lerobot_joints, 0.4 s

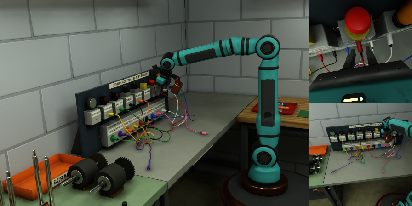R joints -21 -5 107 -19 55 -163, 672 174 203, 46 -11 -88, 17 -96 21, 32. Camera -695 1761 668, 64 -72 -25, -75 -65 -5
{"j1.pos": -21.4, "j2.pos": -4.5, "j3.pos": 107.0, "j4.pos": -19.3, "j5.pos": 55.3, "j6.pos": -163.2, "grip.pos": 29}

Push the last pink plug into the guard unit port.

{"j1.pos": -26.9, "j2.pos": -5.7, "j3.pos": 106.8, "j4.pos": -27.0, "j5.pos": 69.8, "j6.pos": -127.3, "grip.pos": 29}
